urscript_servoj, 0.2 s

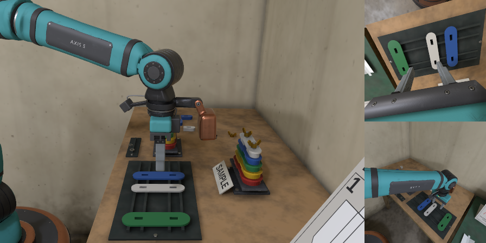R joints 9 3 101 0 76 -21, 671 -91 119, 0 1 -100, -21 98 1, 57. Camera 830 -779 465, -15 93 -33, 99 17 3
servoj([0.1510, 0.0451, 1.7669, 0.0087, 1.3312, -0.3617])
rq_move(124)

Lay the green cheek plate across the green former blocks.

servoj([0.2492, 0.0914, 1.7749, 0.0006, 1.2746, -0.4585])
